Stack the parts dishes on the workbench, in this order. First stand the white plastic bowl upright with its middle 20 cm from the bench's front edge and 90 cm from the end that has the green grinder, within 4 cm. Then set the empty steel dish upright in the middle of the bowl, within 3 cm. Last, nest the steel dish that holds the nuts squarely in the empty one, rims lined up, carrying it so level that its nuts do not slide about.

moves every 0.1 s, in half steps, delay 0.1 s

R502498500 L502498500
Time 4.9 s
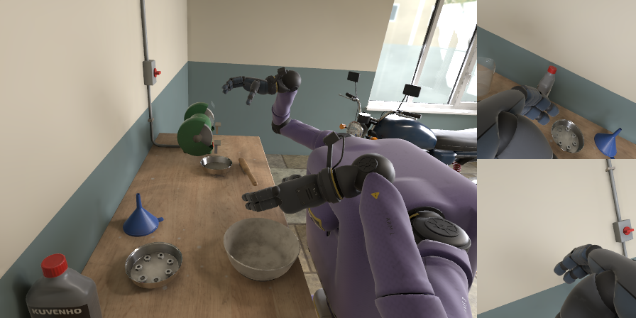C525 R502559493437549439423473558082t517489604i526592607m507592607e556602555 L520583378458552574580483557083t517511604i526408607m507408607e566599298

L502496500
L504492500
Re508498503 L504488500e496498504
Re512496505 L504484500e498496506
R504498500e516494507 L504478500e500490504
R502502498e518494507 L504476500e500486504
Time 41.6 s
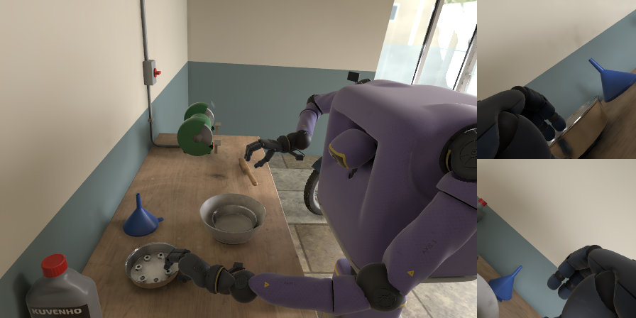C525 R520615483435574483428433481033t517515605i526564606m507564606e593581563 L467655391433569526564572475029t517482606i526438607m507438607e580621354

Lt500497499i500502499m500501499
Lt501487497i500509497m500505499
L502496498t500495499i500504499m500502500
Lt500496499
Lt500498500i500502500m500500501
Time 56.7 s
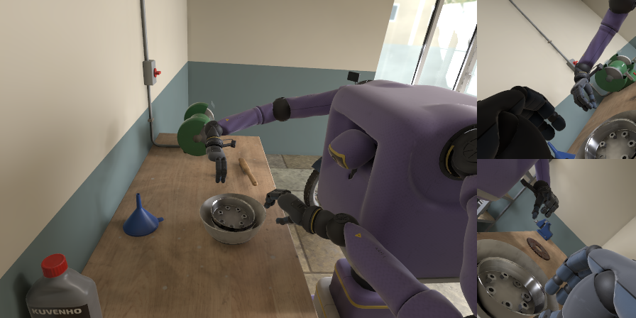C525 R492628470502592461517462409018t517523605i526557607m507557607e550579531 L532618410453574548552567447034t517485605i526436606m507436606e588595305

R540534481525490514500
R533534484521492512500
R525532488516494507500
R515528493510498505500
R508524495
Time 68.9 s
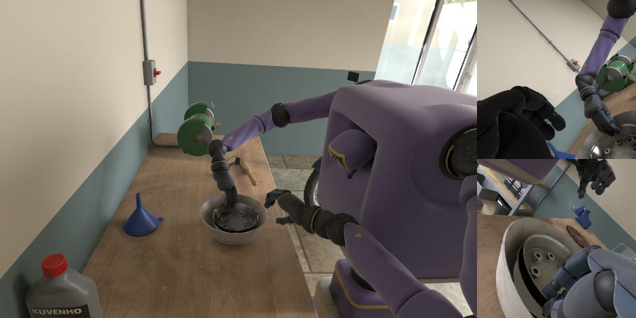C525 R501648462505598483530483406000t517534605i526547606m507547606e547583523 L532618410453574548552567447034t517485605i526436606m507436606e588595305

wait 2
Rt502516494i500490495m500495498
R504498498t500499500i500499500m500499500
Rt500498500i500502500m500502500
Rt500496500i500504500m500504500
Rt500495500i500507500m500507500
Rt500494499
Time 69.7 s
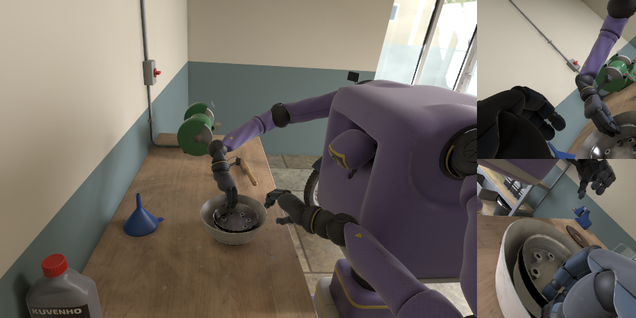C525 R501648461505598483530483406002t517531606i526549606m507549606e547583523 L532618410453574548552567447034t517485605i526436606m507436606e588595305

hold
Rt500497500
Rt500500501
hold
R502490502498500500500
R500480506496500500500
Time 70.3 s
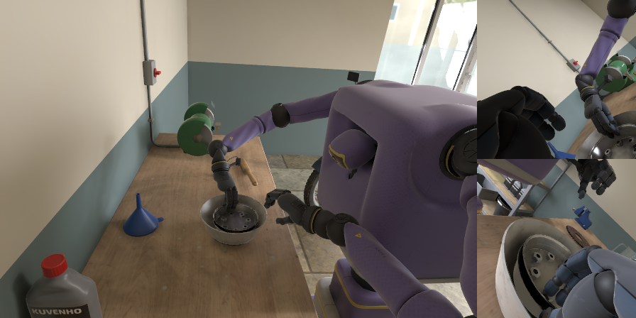C525 R501648461505598483530483406013t517525606i526554606m507554606e547583523 L532618410453574548552567447034t517485605i526436606m507436606e588595305

R499470510494500498500
R499462512492500497500
R497454514490500497500t500489499i500511500m500511500
R499452518488502497500
R500454522484508497500t500491500
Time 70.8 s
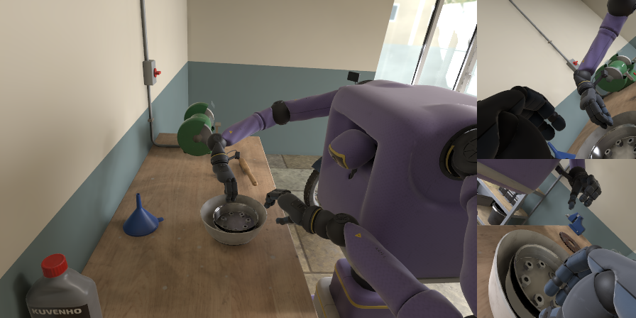C525 R500640464507597477529476407016t517525606i526556606m507556606e548581526 L532618410453574548552567447034t517485605i526436606m507436606e588595305

R502456528482514497500
R502458532482520497500
R503460536480524497500
R503462538478526496500e536494549
R503462536480526499500
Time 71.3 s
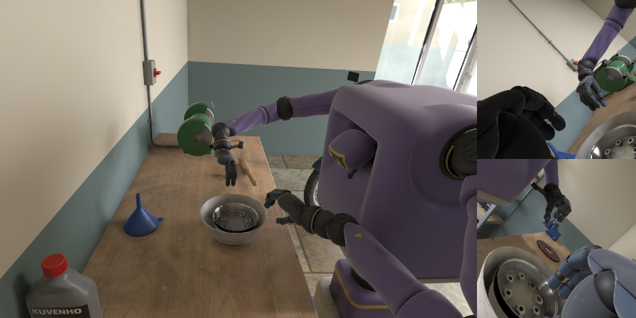C525 R500629471505592461515461409034t516515606i526565606m507565606e555579538 L532618410453574548552567447034t517485605i526436606m507436606e588595305

R503462536480524499500
R505462534480524499500
R504464530482522499500
R504470526484518499500
R503482516490512499500
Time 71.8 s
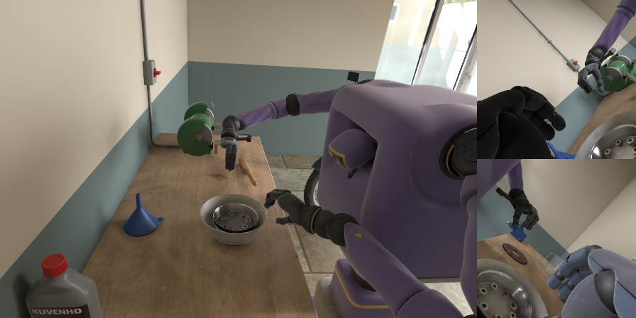C525 R500619480495584445495445417034t516515606i526565606m507565606e566578549 L532618410453574548552567447034t517485605i526436606m507436606e588595306

hold
R502496500498500500500
hold
hold
hold
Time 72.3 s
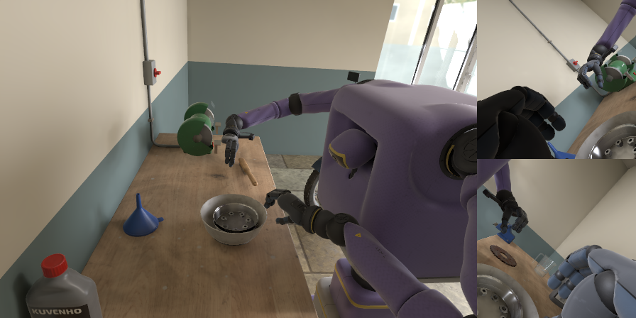C525 R500617482493581441490441420034t516515606i526565606m507565606e568578552 L532618410453574548552567447034t517485605i526436606m507436606e588595306

hold
hold
hold
hold
hold
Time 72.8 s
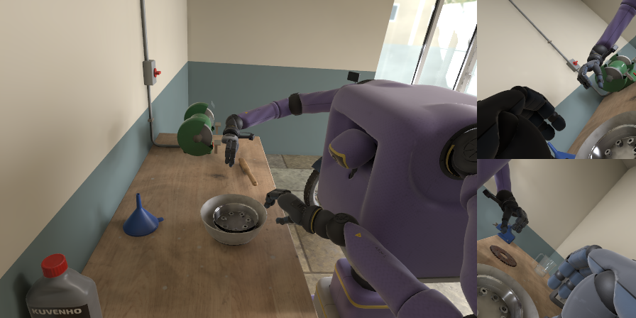C525 R500617482493581441490441420034t516515606i526565606m507565606e568578552 L532618410453574548552567447034t517485605i526436606m507436606e588595306

hold
hold
hold
hold
hold
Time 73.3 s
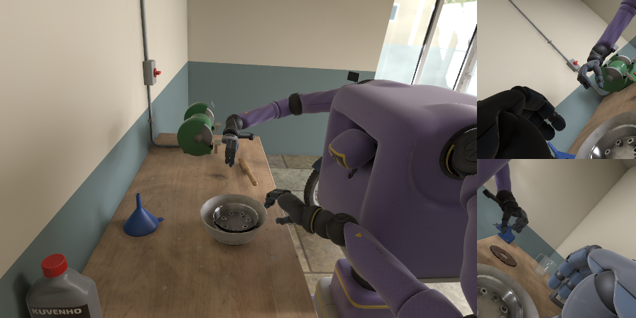C525 R500617482493581441490441420034t516515606i526565606m507565606e568578552 L532618410453574548552567447034t517485605i526436606m507436606e588595306

done
